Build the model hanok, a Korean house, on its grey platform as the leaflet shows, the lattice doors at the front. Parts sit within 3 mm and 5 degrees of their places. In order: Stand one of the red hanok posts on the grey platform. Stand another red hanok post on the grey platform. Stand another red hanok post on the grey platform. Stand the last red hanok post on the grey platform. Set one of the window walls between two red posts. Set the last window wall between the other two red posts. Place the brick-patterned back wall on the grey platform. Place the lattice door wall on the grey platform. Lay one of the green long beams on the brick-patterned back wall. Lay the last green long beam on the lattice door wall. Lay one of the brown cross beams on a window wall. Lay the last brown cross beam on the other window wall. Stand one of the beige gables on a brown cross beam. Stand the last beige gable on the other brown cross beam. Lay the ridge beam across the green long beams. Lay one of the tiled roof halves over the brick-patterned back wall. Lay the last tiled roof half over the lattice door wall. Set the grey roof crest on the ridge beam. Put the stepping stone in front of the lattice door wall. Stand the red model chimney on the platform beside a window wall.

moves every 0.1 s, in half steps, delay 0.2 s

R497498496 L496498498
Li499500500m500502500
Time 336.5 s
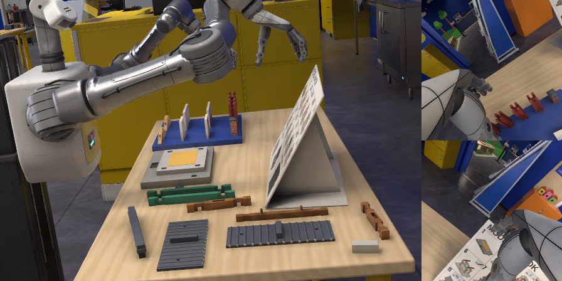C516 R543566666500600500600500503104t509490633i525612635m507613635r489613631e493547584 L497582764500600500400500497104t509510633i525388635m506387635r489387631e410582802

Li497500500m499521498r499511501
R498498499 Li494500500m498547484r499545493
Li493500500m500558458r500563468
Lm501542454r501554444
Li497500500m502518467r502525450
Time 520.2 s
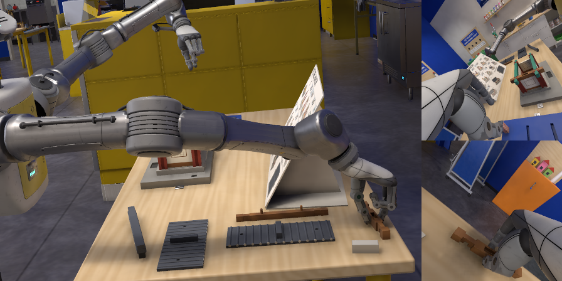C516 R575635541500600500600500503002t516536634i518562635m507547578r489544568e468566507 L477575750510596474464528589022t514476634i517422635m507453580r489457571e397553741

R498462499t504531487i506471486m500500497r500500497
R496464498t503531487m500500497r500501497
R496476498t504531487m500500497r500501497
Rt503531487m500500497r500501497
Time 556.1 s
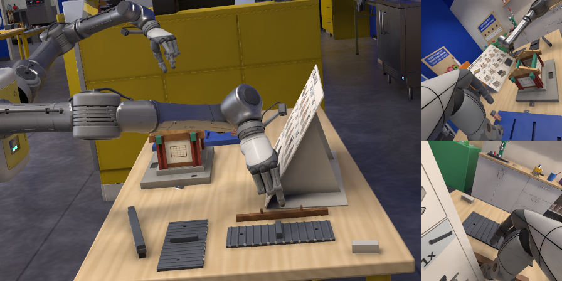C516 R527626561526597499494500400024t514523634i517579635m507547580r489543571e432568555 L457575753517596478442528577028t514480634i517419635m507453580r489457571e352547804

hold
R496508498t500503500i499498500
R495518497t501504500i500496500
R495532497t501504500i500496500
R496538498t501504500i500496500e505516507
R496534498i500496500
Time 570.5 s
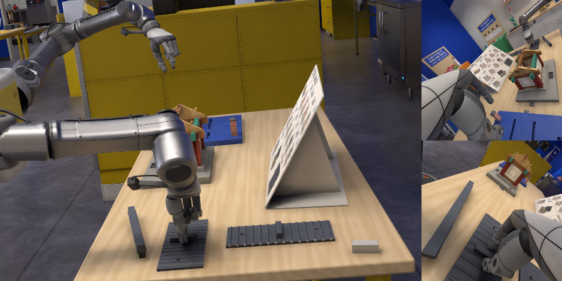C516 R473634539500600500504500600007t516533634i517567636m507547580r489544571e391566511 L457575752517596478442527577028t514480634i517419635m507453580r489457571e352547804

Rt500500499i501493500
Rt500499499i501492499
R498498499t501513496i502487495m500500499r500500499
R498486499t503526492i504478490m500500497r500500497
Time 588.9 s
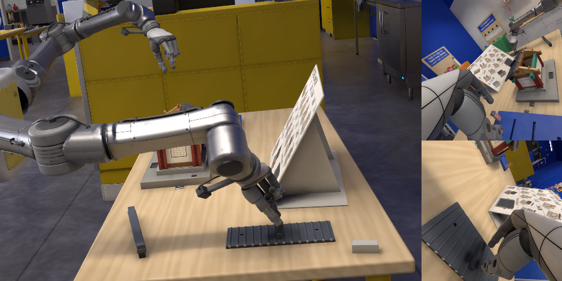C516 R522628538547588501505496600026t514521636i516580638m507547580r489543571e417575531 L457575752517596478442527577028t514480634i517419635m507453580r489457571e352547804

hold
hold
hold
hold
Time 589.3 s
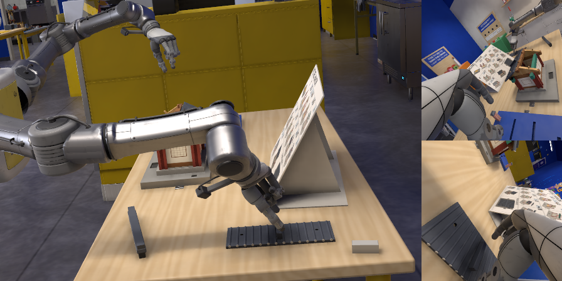C516 R522628538547588500505497600049t511507634i516596636m507547580r489543571e417575531 L457575752517596478442527577028t514480634i517419635m507453580r489457571e352547804

R497510501
R497522501
R497528501
R497524501
R497514501
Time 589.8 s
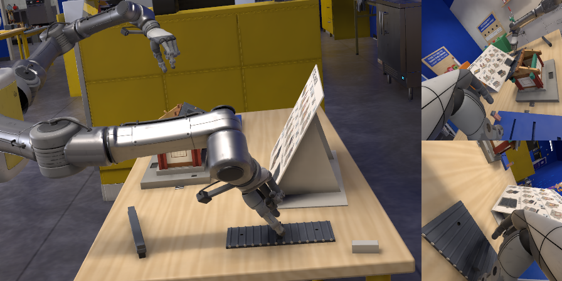C516 R522631538546589501505497600049t511506634i516596636m507547580r489543571e417577532 L457575752517596478442527577028t514480634i517419635m507453580r489457571e352547804

hold
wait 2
Rt500502500i500497500
Rt501504500i500495500
hold
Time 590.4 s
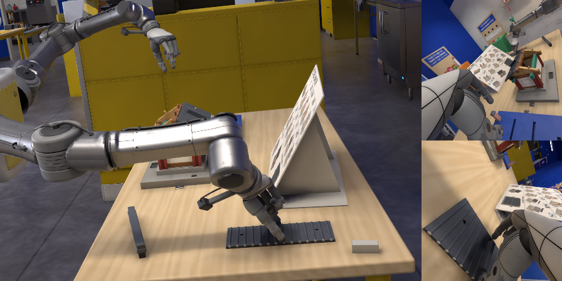C516 R522634538547588500505497600049t511506634i516596636m507547580r489543571e417579532 L457575752517596478442527577028t514480634i517419635m507453580r489457571e352547804

Rt501503500i500495500
Rt501503500i500495500
Rt501503500i500495500
Ri500495500
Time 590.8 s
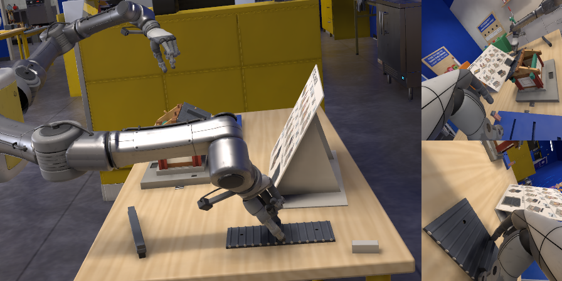C516 R522634538547589500505497600042t512510634i516590636m507547580r489543571e417579532 L457575752517596478442527577028t514480634i517419635m507453580r489457571e352547804

Rt501503500i499500500
Rt500499500i500499500
Rt500506500i501492499m500500499r500500499
Rt501513499i502484498m500500496r500500497
Rt501519498i502481497
Rt501518498i501483498m500500497r500500497
Rt501520497i501482497m500500497r500500497
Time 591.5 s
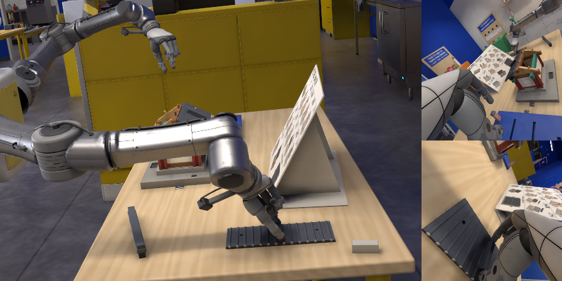C516 R522634538547589500505497600037t512513634i517584635m507547579r489543570e417579532 L457575752517596478442527577028t514480634i517419635m507453580r489457571e352547804

Rt501520497m500500497r500500497
Rt501519498m500500497r500500497
Rt501519498m500500497r500501497
Rt501519498m500500497r500501497
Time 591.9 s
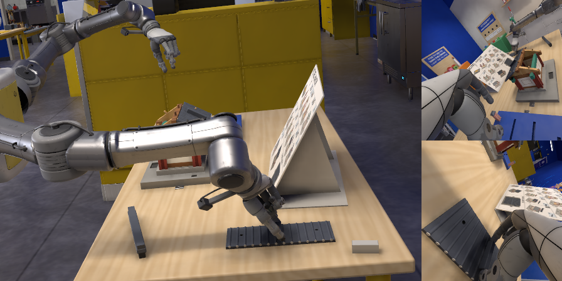C516 R522634538547589500505497600036t513514634i516584635m507547574r489543566e417579532 L457575752517596478442527577028t514480634i517419635m507453580r489457571e352547804

Rt501519498m500500497r500501497
R496494498t501519498m500500497
R496486498t501519498m500501498r500501498
R497476501t501519497m500501498
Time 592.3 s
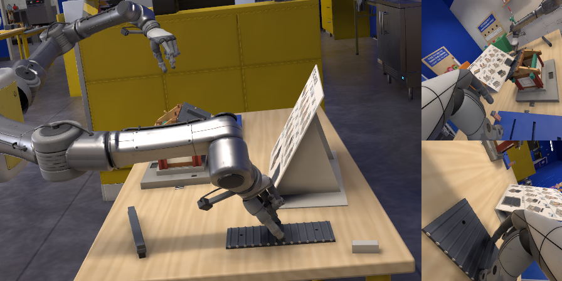C516 R522634538547589500505497600036t512513634i516584635m507547571r489544562e417579532 L457575752517596478442527577028t514480634i517419635m507453580r489457571e352547804

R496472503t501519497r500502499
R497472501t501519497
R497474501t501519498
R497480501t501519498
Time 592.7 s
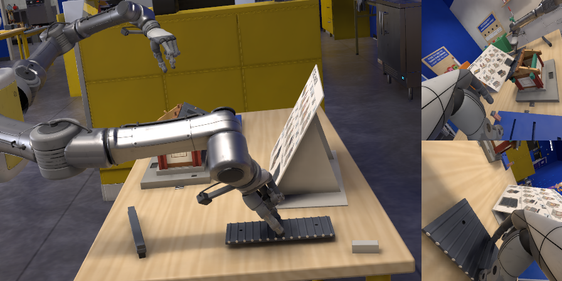C516 R522631538547588500505497600036t513514634i516584635m507548568r489546560e417577532 L457575752517596478442527577028t514480634i517419635m507453580r489457571e352547804

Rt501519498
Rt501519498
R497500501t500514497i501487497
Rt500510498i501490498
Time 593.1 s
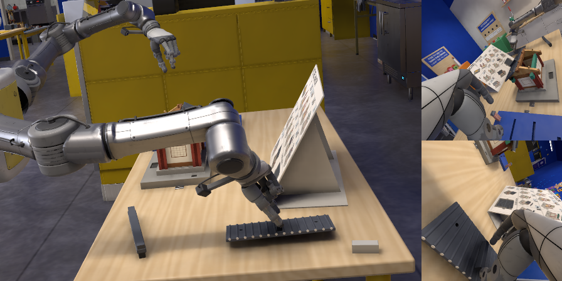C516 R522627538547588500505497600019t514525633i517572634m507548568r489547560e417575531 L457575752517596478442527577028t514480634i517419635m507453580r489457571e352547804

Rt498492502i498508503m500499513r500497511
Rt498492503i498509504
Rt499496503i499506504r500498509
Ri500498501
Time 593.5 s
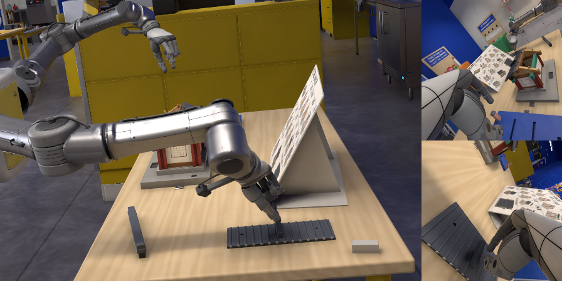C516 R522627538547588500505497600002t516536632i518562632m507547570r489546562e417575531 L457575752517596478442527577028t514480634i517419635m507453580r489457571e352547804

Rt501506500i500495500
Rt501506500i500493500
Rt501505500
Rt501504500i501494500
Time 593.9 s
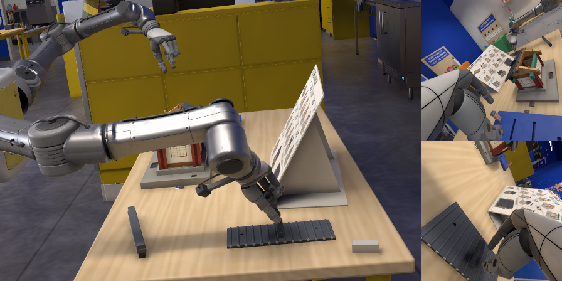C516 R522627538547589500505497600009t516532634i517567636m507547581r489544571e417575531 L457575752517596478442527577028t514480634i517419635m507453580r489457571e352547804

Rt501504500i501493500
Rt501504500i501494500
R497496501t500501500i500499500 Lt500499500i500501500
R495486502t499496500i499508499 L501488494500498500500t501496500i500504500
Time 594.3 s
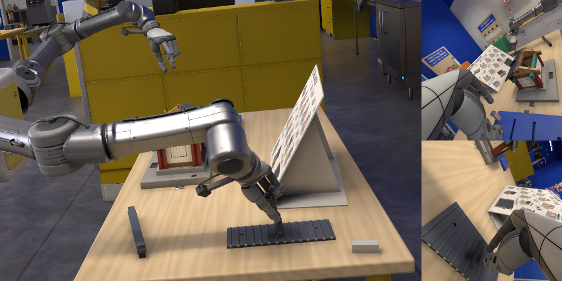C516 R522627538547589500505497600000t516538634i517560636m507547581r489544571e417575531 L457575752517596478442527577028t514480634i517419635m507453580r489457571e352547804

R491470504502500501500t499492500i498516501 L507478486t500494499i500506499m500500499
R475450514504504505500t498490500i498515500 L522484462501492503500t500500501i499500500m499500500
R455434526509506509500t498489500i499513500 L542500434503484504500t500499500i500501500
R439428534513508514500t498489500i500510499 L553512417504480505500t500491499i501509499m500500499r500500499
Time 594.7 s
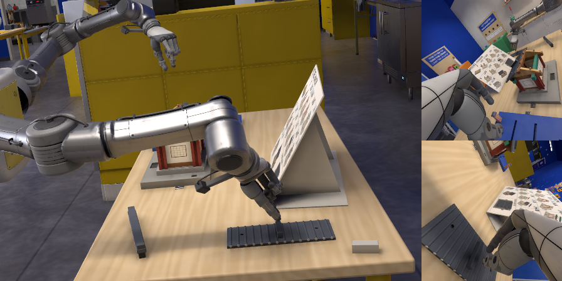C516 R522624538546589501505496600003t516536634i517563636m507547581r489544571e416574530 L457573751517596479442527576023t514477634i517422635m507453580r489457571e353547804

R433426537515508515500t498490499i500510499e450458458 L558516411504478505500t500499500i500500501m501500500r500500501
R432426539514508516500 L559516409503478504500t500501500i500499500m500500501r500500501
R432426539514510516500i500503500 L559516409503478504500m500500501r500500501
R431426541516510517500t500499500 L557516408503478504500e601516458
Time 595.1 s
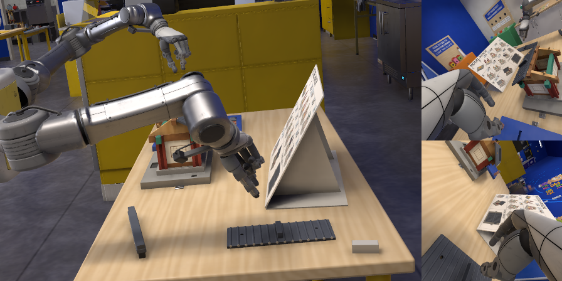C516 R510610545539592505512490599023t514523634i516579635m507547581r489544571e404567520 L468575736515597483431522569015t515472634i517427635m507453579r489457571e369553802

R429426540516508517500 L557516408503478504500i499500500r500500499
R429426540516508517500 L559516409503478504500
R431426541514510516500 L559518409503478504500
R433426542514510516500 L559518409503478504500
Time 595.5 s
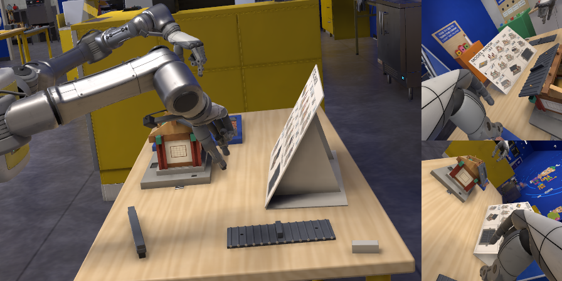C516 R496595554529595511521482596028t514520634i516582635m507547581r489544571e393558513 L481579717512598487420517557021t514476634i517423635m507453580r489457572e390557794

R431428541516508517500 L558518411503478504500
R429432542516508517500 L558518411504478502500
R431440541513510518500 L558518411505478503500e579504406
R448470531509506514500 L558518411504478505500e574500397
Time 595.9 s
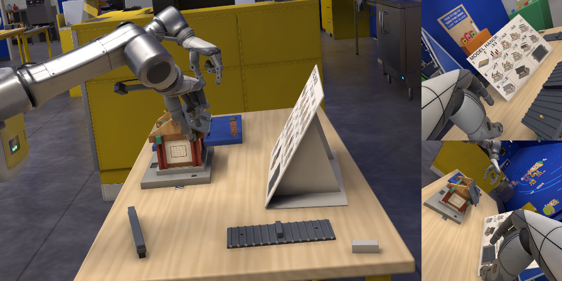C516 R481580563519596519530476592028t514520634i516582635m507547581r489544571e383551510 L494583697509599491411512544021t514476634i516423635m507453580r489457571e410560778

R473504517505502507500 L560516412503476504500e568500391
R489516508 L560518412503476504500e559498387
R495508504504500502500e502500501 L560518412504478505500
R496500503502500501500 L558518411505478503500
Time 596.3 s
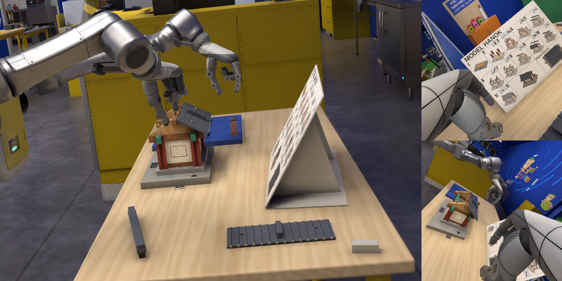C516 R470574569512596524537473589028t514520634i516582635m507547581r489544571e377547508 L506586679506600495405507529021t514476634i516423635m507453580r489457571e425560757

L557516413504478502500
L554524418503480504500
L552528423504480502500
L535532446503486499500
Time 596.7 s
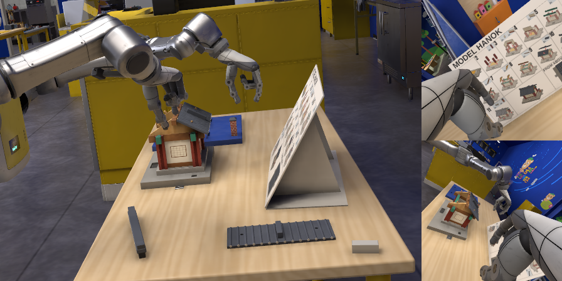C516 R470576569511596525537472589028t514520634i516582635m507547581r489544571e376547508 L519591660501600498401502514021t514476634i516423635m507453580r489457571e435558731

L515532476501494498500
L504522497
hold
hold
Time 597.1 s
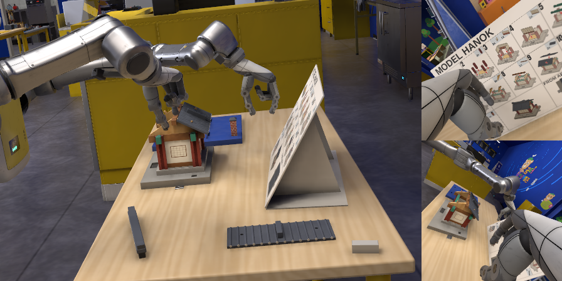C516 R470576569511596526537472589028t514520634i516582635m507547581r489544571e376547508 L527597648499600500400499504021t514476634i516423635m507453580r489457571e437561710

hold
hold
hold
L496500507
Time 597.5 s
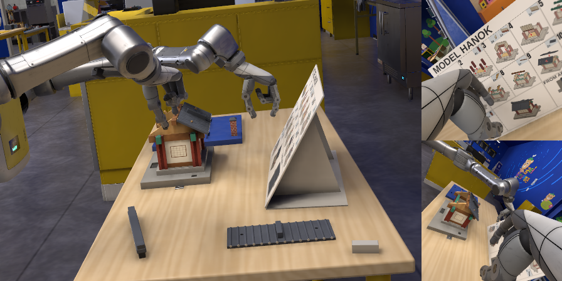C516 R470575569511596525537472589028t514520634i516582635m507547581r489544571e376547508 L527598648500600500400500504021t514476634i516423635m507453580r489457571e437561710

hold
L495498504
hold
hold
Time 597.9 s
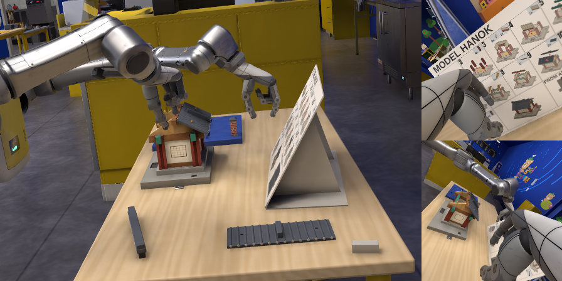C516 R470575569511596525537472589028t514520634i516582635m507547581r489544571e376547508 L527599648500600500400500504021t514476634i516423635m507453580r489457571e437562711

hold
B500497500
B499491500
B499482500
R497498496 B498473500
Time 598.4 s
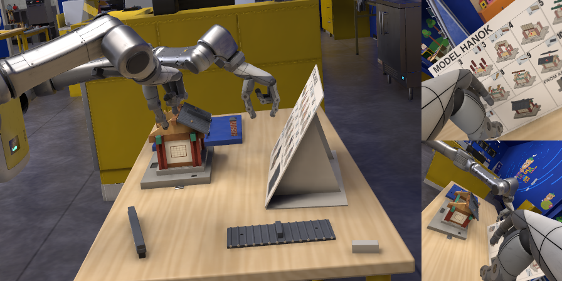C516 R470575569511596525537473589028t514520634i516582635m507547581r489544571e376547507 L527599648500600500400500504021t514476634i516423635m507453580r489457571e437562711

B497465500
B497458500
B497452500
B496446500
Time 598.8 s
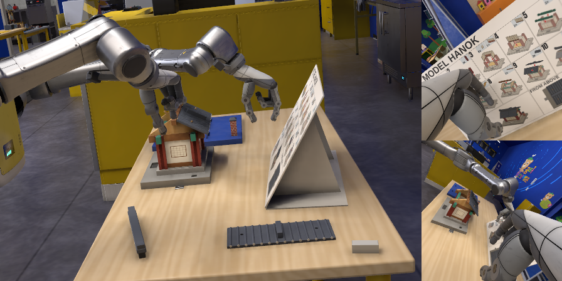C516 R470575556511596525537472589028t514520634i516582635m507547581r489544571e376547497 L526599635500600500400500504021t514476634i516423635m507453580r489457571e436562700

B495441500
B495437500
B496435500
L498498504 B496433500
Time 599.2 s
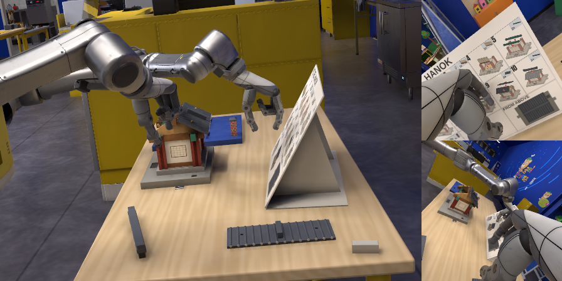C516 R469575532511596525537472589028t514520634i516582635m507547581r489544571e375547474 L525599611500600500400500504021t514476634i516423635m507453580r489457571e435562677

B495433500
B495434500
B495436500
B496439500
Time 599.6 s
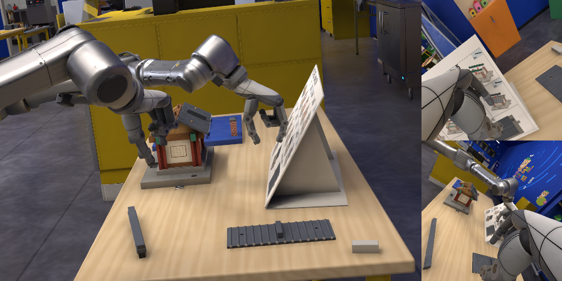C516 R468576504511596526537472589028t514520634i516582635m507547581r489544571e374547446 L525599583500600500400500504021t514476634i516423635m507453580r489457571e434562649

B496444500
B496450499
B497455500
B497462500
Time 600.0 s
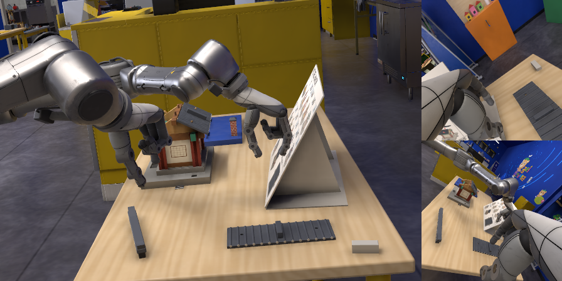C516 R467576478511596526537472589028t514520634i516582635m507547581r489544571e373547420 L524599557500600500400500504021t514476634i516423635m507453580r489457571e433562623

B498470500
B498479500
B499487500
hold
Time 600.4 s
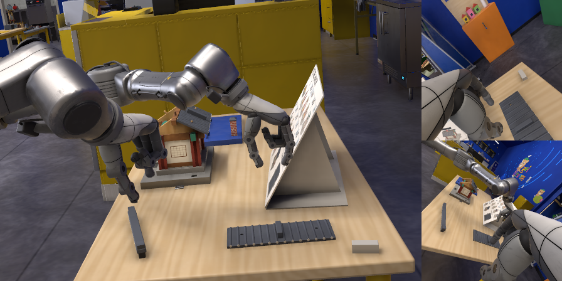C516 R466575463511596526537472589028t514520634i516582635m507547581r489544571e372547403 L523599542500600500400500504021t514476634i516423635m507453580r489457571e433562607

hold
hold
hold
hold
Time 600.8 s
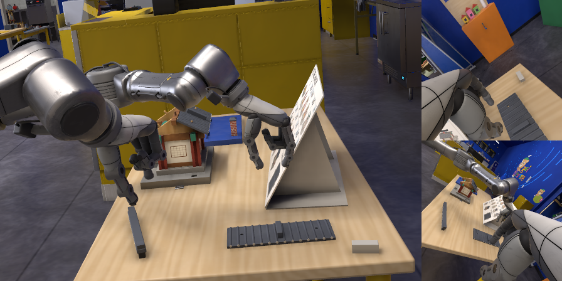C516 R466575461511596525537472589028t514520634i516582635m507547581r489544571e372547400 L523599540500600500400500504021t514476634i516423635m507453580r489457571e433562603

R497498501 L497510501
L498524504
L500542504
L500554504
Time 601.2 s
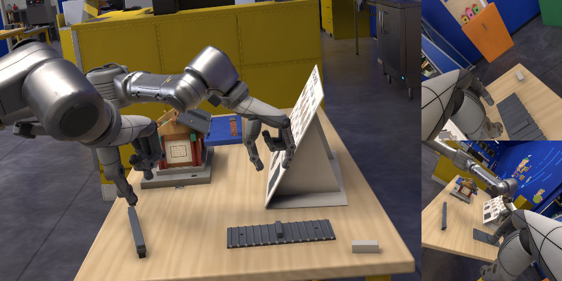C516 R466575461511596526537472589028t514520634i516582635m507547581r489544571e372547400 L523600540500600500400500504021t514476634i516423635m507453580r489457571e433562603

L500562504
L498562504500498500500
L498564504
L499560502
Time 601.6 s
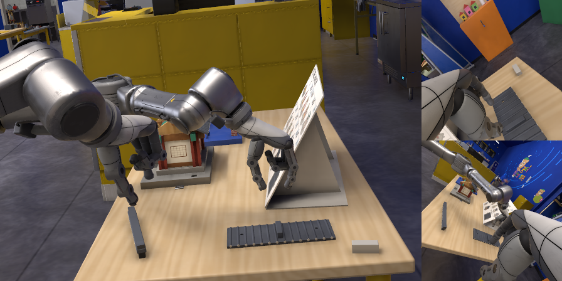C516 R466575461511596525537472589028t514520634i516582635m507547581r489544571e372547400 L523612541500600500400500504021t514476634i516423635m507453580r489457571e433569604

L501548503e497526492
L498532504e498516495
L496514503e497508496
hold
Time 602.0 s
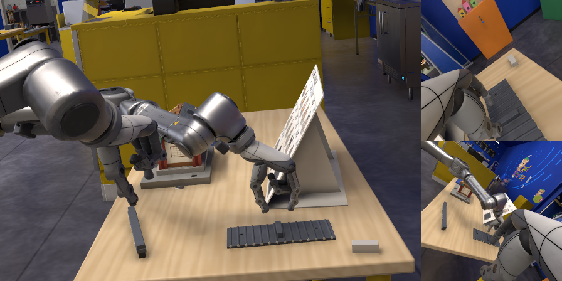C516 R466575461511596525537472589028t514520634i516582635m507547581r489544571e372547400 L524624541499600500400499503021t514476634i516423635m507453580r489457571e433576604

hold
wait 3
L499496502
hold
hold
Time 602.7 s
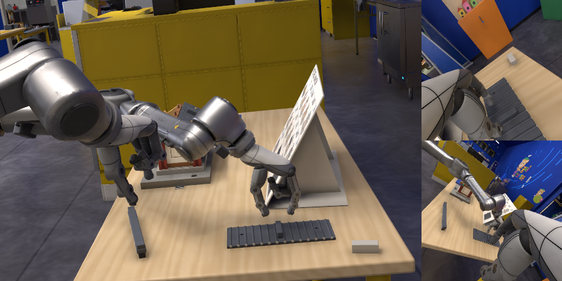C516 R466575461511596525537472589028t514520634i516582635m507547581r489544571e372547400 L524626541500600500400500503021t514476634i516423635m507453580r489457571e433577604

hold
L495512493t500497500i500503500
L493528487t501496500i500504500
L494538490t501496500i500505500
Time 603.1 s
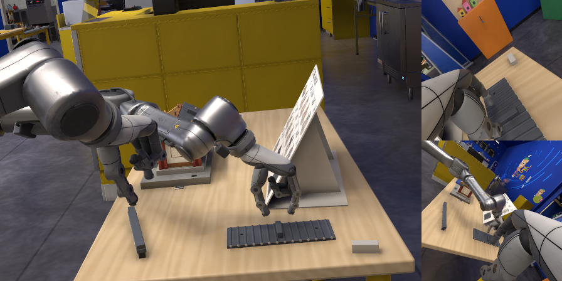C516 R466575461511596525537472589028t514520634i516582635m507547581r489544571e372547400 L524626541500600500400500503021t514476634i516423635m507453580r489457571e433577604

L496536498t501496500i500505500
L498522504i500505500
Lt500497500i500505500
Lt500497500i500505500
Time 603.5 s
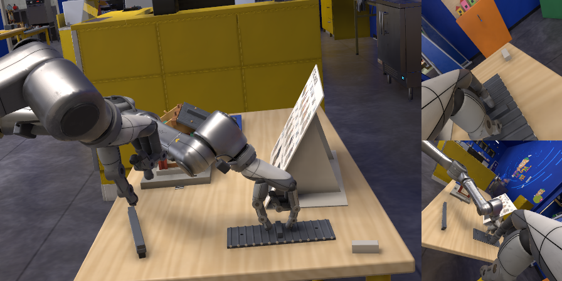C516 R466575461511596525537472589028t514520634i516582635m507547581r489544571e372547400 L523633539499600500400499503013t515471634i516428635m507453580r489457571e432581602

Lt500497500i500505500
Lt501497500i501505500
Lt501497500i501505500
L497498501t501497500i501505500
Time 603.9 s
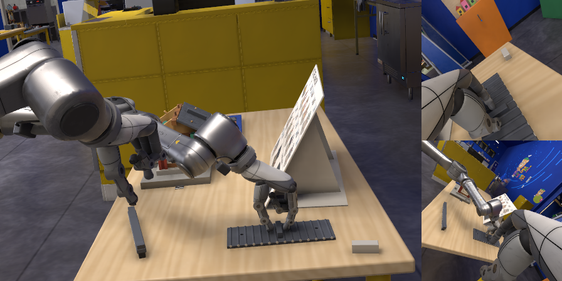C516 R466575461511596525537472589028t514520634i516582635m507547581r489544571e372547400 L523634539500600500400500503007t516467634i517434636m507453580r489457571e432582602

Lt500497500i500505500
Lt501497501i499500500
L496496503t500496499i501506498
L496484503t501485495i503517493m500500497r500500498
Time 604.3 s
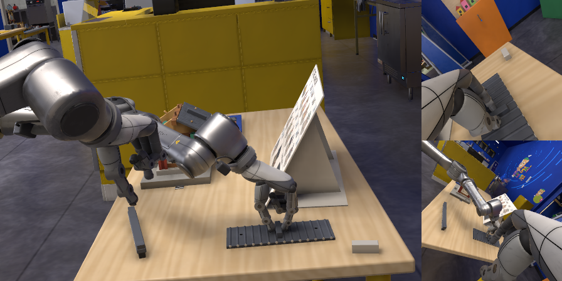C516 R466575461511596525537472589028t514520634i516582635m507547581r489544571e372547400 L523634539500600500400500503002t516465634i517439636m507453580r489457571e432582602

L497470501t502474489i505528487r500500497
L497462501t503471487i506530485m500500496r500500497
L498462504t503471487i506530485m500500497r500500497
L498474504t503471488m500500497r500500497
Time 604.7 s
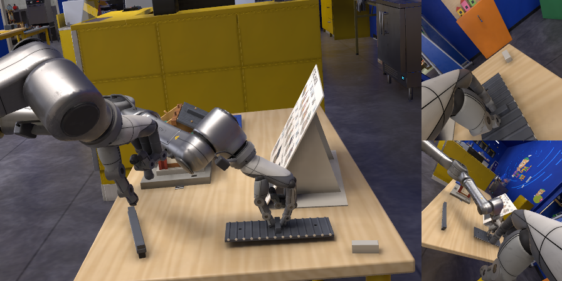C516 R466575461511596525537472589028t514520634i516582635m507547581r489544571e372547400 L523630538500600500400500503000t516463634i518441635m507453577r489457569e433580602

Lt503471488m500500497r500500497
Lt503471487m500500497r500499497
Lt503471487m500500497r500499497
R498496504 L496496503t503471487m500500497r500499497
R497484510 L493484510501502498500t503471487m500500497r500499497
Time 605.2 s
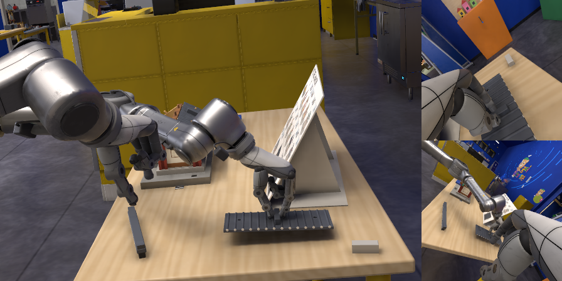C516 R466575461511596525537472589028t514520634i516582635m507547581r489544571e372547400 L523626539500600500400500503000t516463634i518441635m507453573r489456565e433578602

R496474521 L487472520500506496500t503471488m500500497
R495476554 L473458542500514496500t503471488m500499498r500499499e497482571
R495486588 L461448565499522493500t503471488m500499498r500498499e493476605
R496492606 L455442578500526491500t503471487e483474618
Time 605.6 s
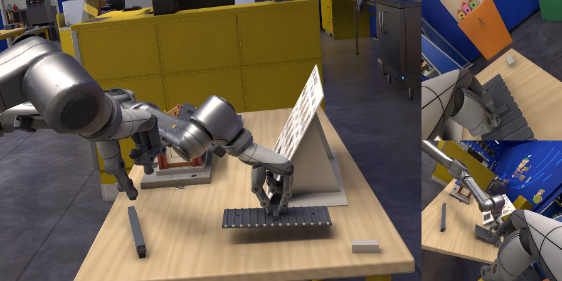C516 R466573463511596526537472589028t514520634i516582635m507547581r489544571e373546400 L522623540501600500400501505000t516462634i518441635m507453570r489455561e433577606

R494494610e546502520 L450440582500528491500t503471487
R494496607e549498523 L449440580499528493500t503471487
R494494607e553496528 L449438580501528494500t503471487
R494496610e557496534 L450442582501528494500t503471488
